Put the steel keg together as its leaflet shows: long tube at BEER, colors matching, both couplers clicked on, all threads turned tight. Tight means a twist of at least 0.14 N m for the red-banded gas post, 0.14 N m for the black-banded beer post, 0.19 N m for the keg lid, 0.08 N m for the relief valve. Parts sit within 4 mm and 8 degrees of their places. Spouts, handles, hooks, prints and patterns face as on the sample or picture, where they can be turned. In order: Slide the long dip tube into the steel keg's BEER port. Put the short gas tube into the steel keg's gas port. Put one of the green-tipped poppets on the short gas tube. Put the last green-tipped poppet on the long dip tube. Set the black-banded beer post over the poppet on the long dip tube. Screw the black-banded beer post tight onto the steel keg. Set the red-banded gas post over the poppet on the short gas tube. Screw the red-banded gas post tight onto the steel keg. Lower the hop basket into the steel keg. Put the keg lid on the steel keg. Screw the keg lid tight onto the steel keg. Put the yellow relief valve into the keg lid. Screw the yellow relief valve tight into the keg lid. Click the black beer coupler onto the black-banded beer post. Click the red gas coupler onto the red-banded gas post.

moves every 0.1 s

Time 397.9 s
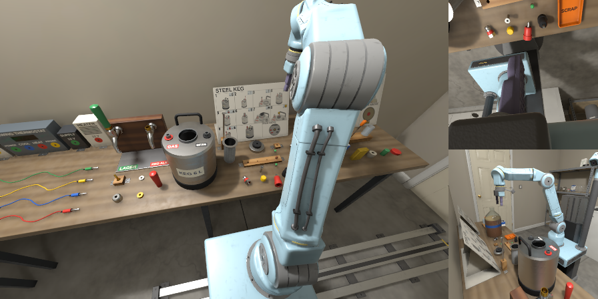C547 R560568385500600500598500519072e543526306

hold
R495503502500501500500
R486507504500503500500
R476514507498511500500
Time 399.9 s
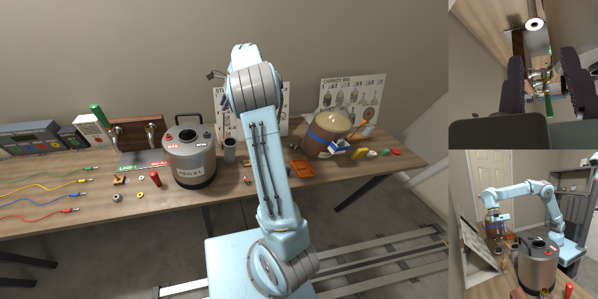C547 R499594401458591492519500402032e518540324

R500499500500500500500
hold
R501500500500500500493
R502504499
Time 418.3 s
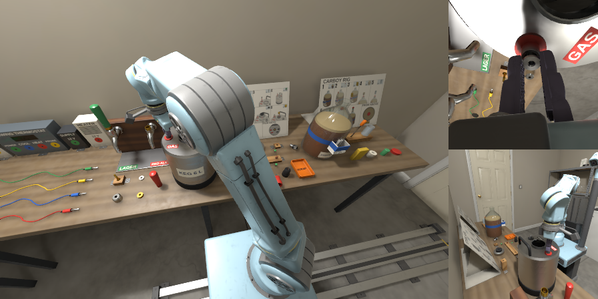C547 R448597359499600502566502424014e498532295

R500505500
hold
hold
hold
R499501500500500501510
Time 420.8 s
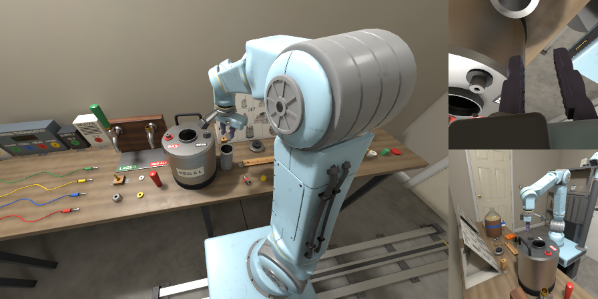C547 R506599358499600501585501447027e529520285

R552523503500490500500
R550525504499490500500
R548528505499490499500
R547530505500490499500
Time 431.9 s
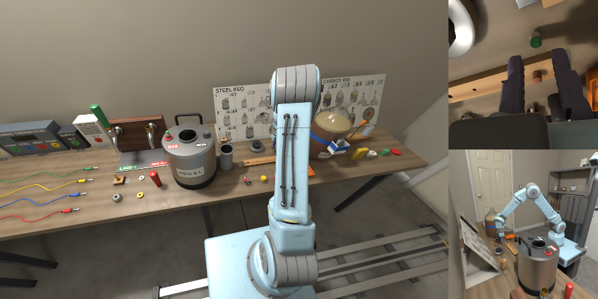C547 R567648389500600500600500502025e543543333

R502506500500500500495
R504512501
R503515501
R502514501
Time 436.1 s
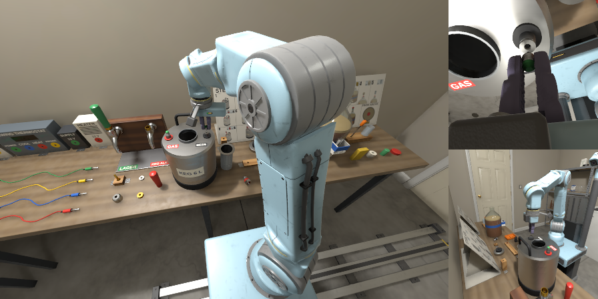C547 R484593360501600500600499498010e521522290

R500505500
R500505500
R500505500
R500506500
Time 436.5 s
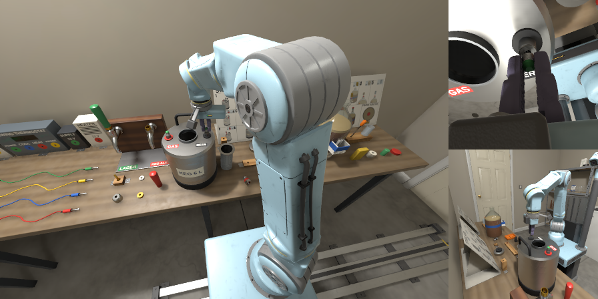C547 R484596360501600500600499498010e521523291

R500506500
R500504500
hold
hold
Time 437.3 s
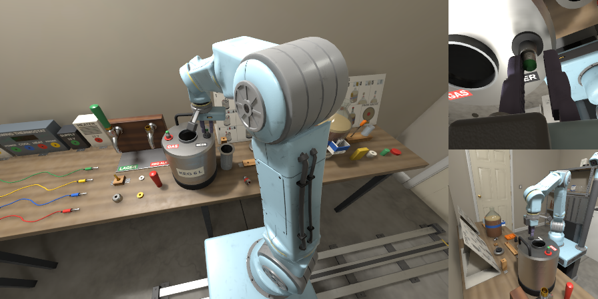C547 R484597360501600500600499498018e520523291

R499500500500500500504
hold
hold
R499499500
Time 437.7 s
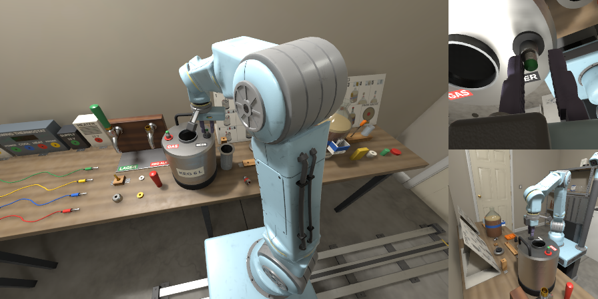C547 R484597360501600500600499498022e520523291

R498498500
R498492500
R501487502
R512489507
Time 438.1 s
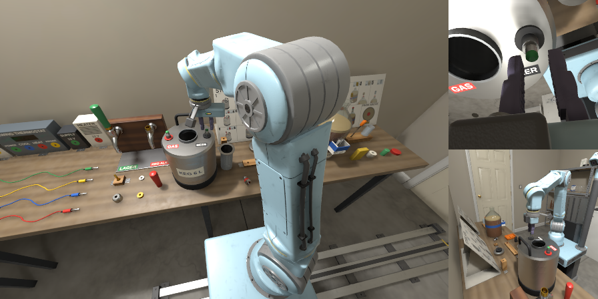C547 R484593361501600500600499498022e521523291

R524496513
R537503518
R544509521499498500500
R549513522497496500500
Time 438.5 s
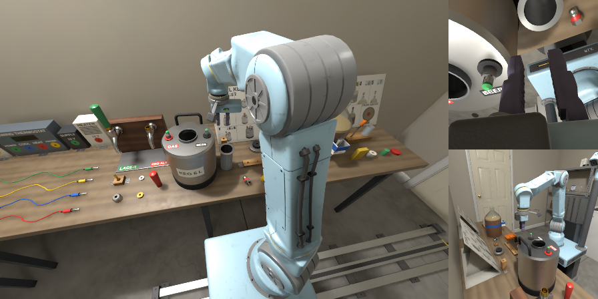C547 R501595369501600499600499500022e524523293

R551515522495493500503e502507521
R550516519492491500500
R549518518491489499506
R550519517490487498500
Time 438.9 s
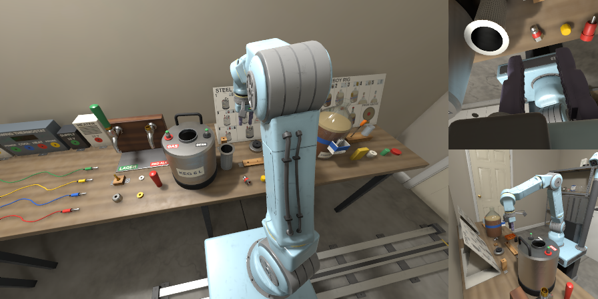C547 R523602378503599487599499515029e525527305

R550519516490487498503
R550520516490487498500
R550521514490488497503
R549523514490488497500
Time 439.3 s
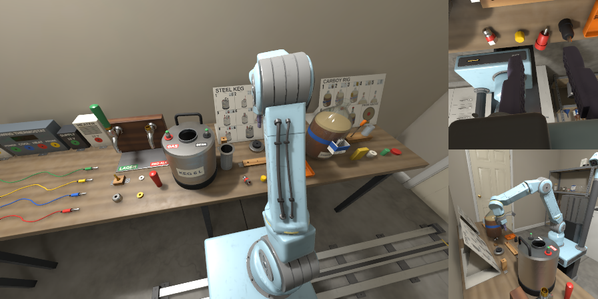C547 R545611384510596473594499533035e530534320

R549524514490487497500
R550524513491487496500
R549525512491487495500
R548527512491487494500
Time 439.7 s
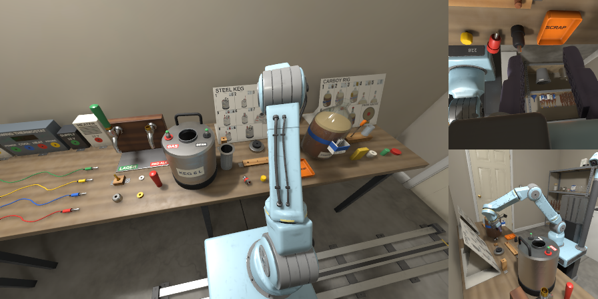C547 R567622390522590463586500551035e536544334

R548529512491487494500
R546530511493488494500
R543533510494490495500
R536535508495493496500
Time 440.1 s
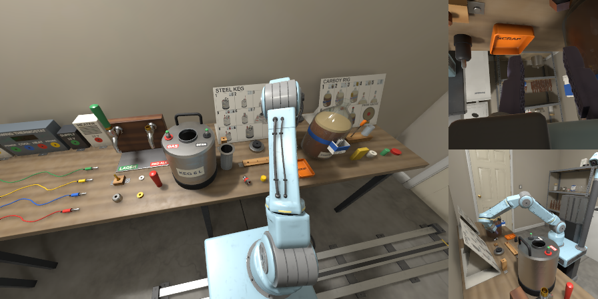C548 R586636395535583457576501565035e542557346

R527533506497495497500
R516526504
R508519502
R503510500
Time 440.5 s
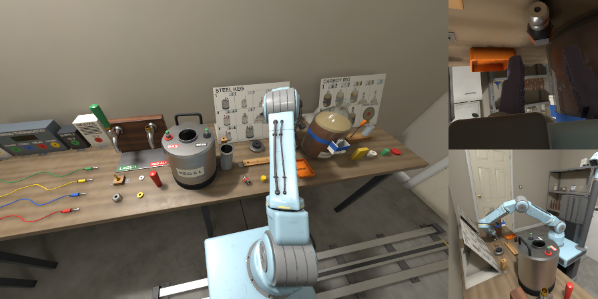C548 R593647396538582457574501567035e546565352

hold
hold
hold
R501507503500500499494
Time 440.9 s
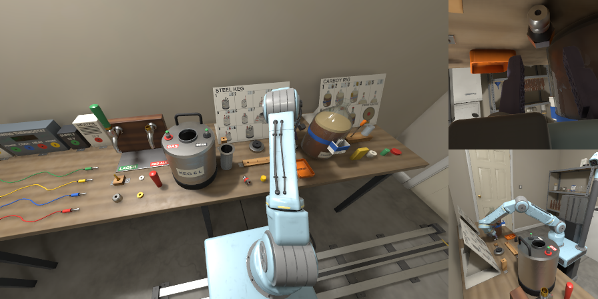C547 R593647396538582458574500567035e546565352

R502514505500499499500
R502518505
R502517502
R501514501
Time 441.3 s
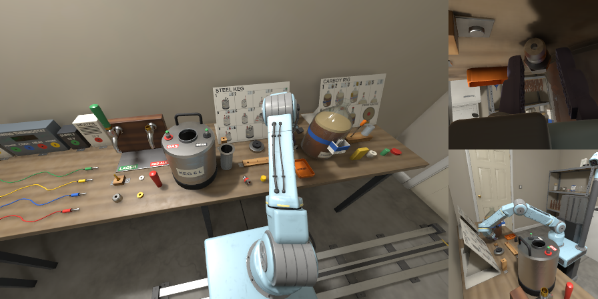C548 R594655398539582458574500568029e547570355

R500510500500500500471
R500505501
R501502501
hold
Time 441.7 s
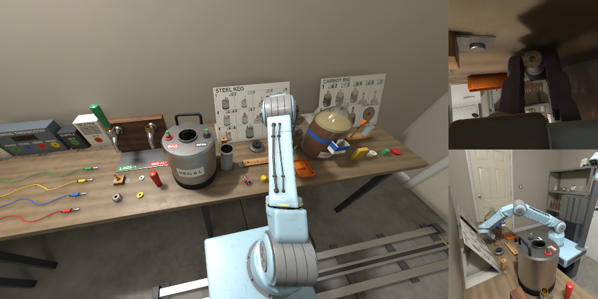C547 R594657398539582458574500568018e547572356

hold
hold
R500492500
R497483499
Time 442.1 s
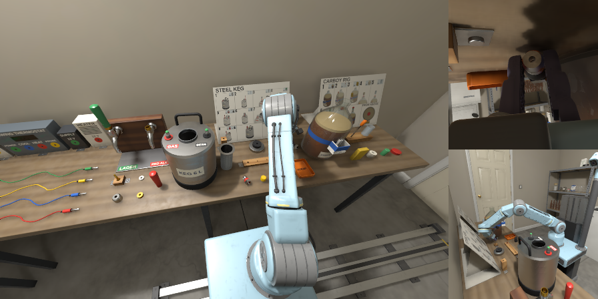C548 R594654398539582458573500568018e547571355

R486475496501499501500
R474471493502498502500e482471483
R465466491505494505500e480461474
R461466490508490508500
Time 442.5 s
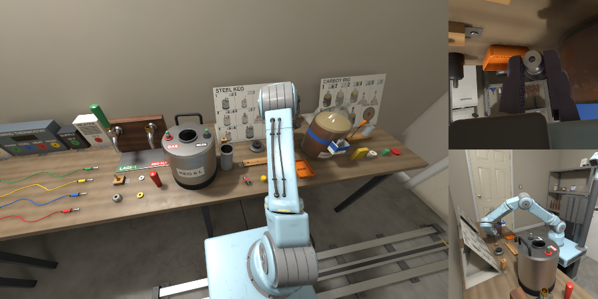C548 R582641395537586465569500573018e541559348

R461468489510487512500
R463472490511485515500
R464473491511484517500
R464474491510484517500
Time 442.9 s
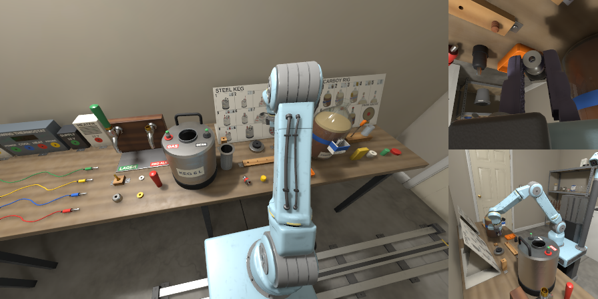C547 R565629391522597487550500587018e541540330

R463475490509483518500
R462475489508483519500
R463474489507484520500
R463475488506484520500
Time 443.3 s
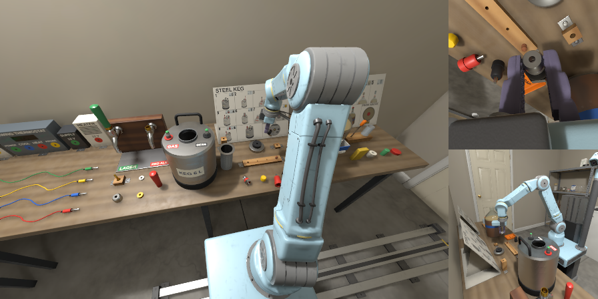C547 R549618386495600501527500596018e545530314

R462475487504484521500
R461475487503484522500
R462476487502484522500
R463476486501484521500
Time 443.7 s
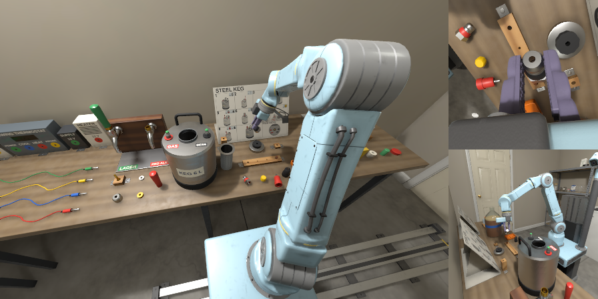C547 R532607379465593501502500600018e549525305

R464476486499485521500
R464477485498485522500
R464477485496485522500
R464477484495485521500
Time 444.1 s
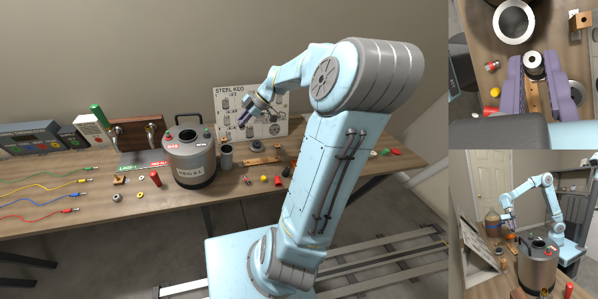C547 R516596372439578487479500598018e550525304

R465478485494485521500
R464478484493485521500
R462478483493486519500
R461479481493488516500
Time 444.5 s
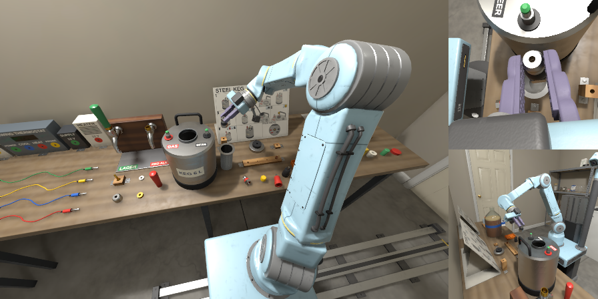C548 R500587365425556466458500591018e552527307

R463483482494491512500
R467489485496494508500
R475498489
R485504493499499501500
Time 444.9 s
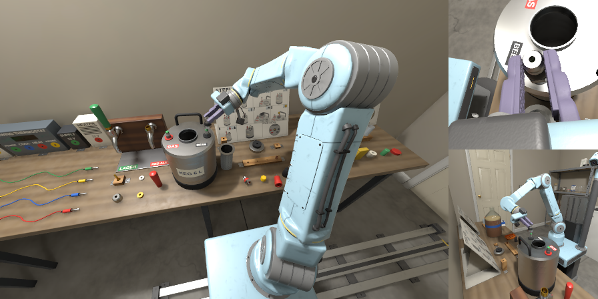C547 R487584358423547457451500587018e549527309

R494504497
hold
hold
hold
R500501500499500500500
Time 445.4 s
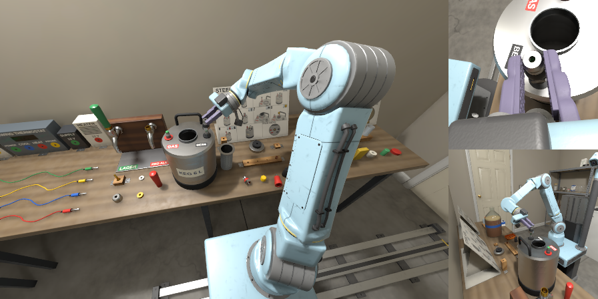C547 R486584358423547457451501587018e549527309

R500502500498500500500
R500503501498500500500
R500503501498500500500
R500503500498500500500
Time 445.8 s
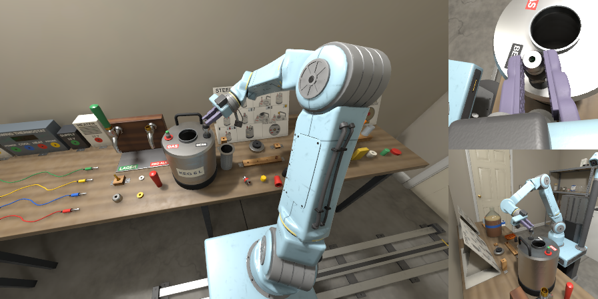C547 R486586358423545455451503587018e549528311

R500504500
R500505500
R500505500e496500501
R500505500
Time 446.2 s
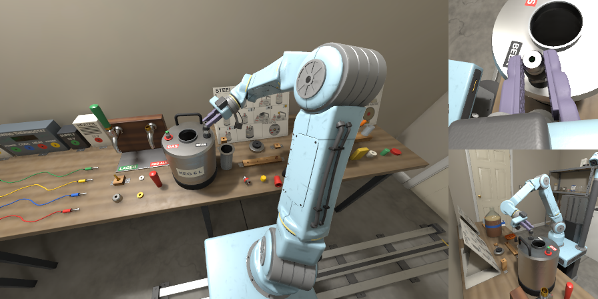C547 R486588358423545455451504587018e548528312

R500505500
R501505500
R500505500
R500505500
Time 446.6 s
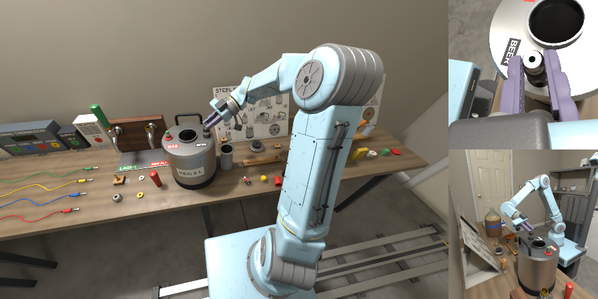C547 R486590358423545455451504587018e548529312

R500505500
R500505500
R500505500
R500504500
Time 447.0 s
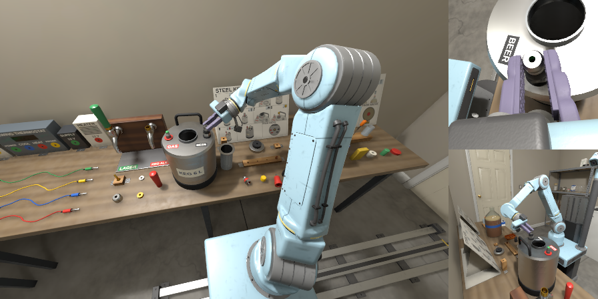C547 R486592358423545455451504587018e548529314

R500500500
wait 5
R500500500500500499510
R500500499500500499508
hold
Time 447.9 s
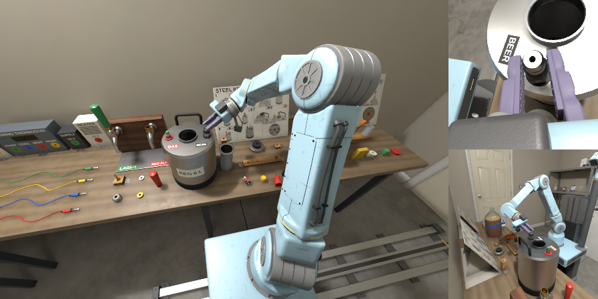C547 R486592358423545455451504587026e548529313

hold
R500500500500500500504
hold
hold
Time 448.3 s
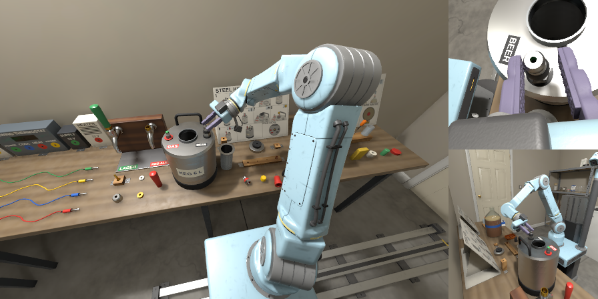C547 R486592358423545455451504587030e548529313

R501499498
R502496497
R501489498
R501487500501500499500
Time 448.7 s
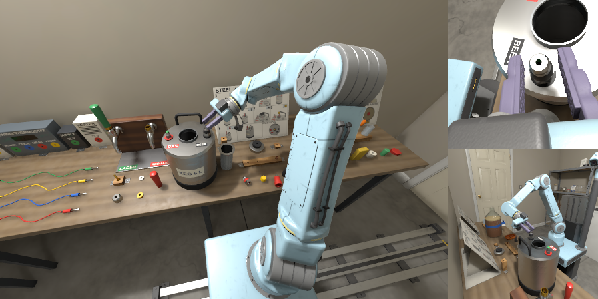C548 R487589357423545455451504587030e548528311

R501491500502498496500
R501496500505494491500
R502499501509491487500
R503501500512489484500
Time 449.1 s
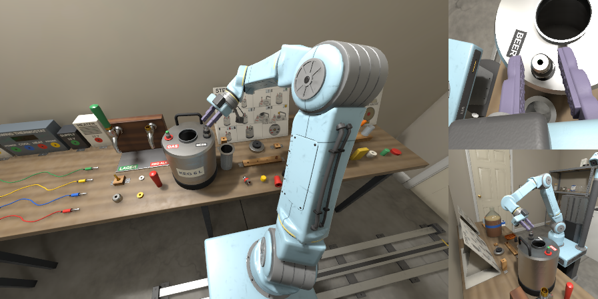C547 R488587357436561454443503582030e546527309

R504501500514487482500
R504501501515486482500
R504500502516485483500
R504500502517483484500
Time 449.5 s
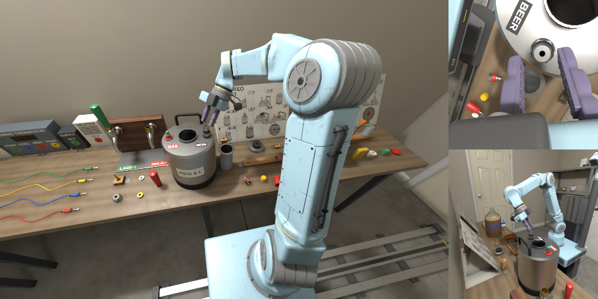C548 R489587358465585460427502569030e542526306

R503499502518482486500
R502499503519481487500
R501500503520479488500
R499500502520478491500
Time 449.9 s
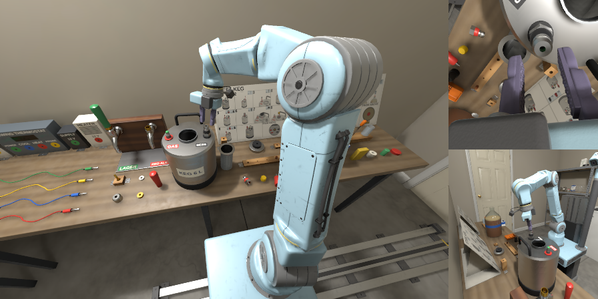C548 R490587359491598481410501544030e537524301

R499501502518478493500
R499502502515480495500
R499504502510484497500
R500503501506490499500
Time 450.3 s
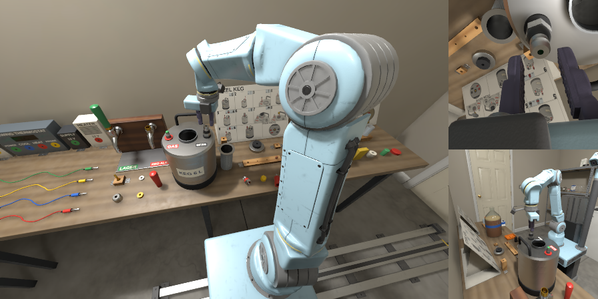C547 R490588360500600499402500518030e536522295

hold
hold
R500501500500500500500
hold
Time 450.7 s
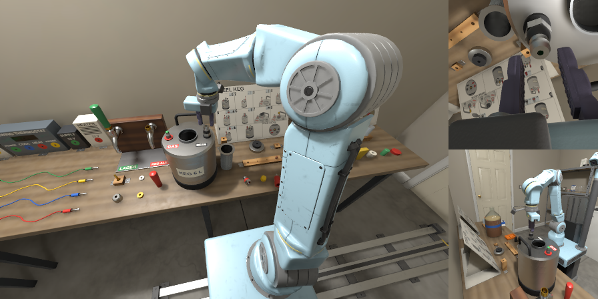C547 R490589360500600501401500516030e536521294

hold
R497506500499500500500
R495512500499499500500
R496513500
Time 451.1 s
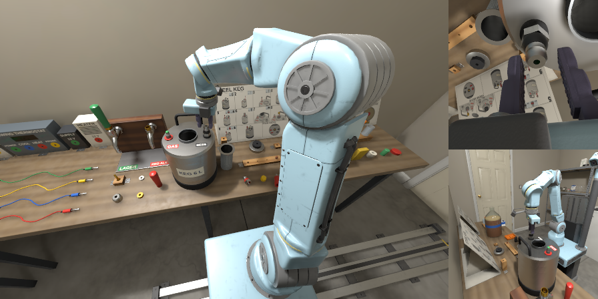C548 R488592360500600500401500516030e536522296

R499510499500500500470
R499506500
hold
R499500501
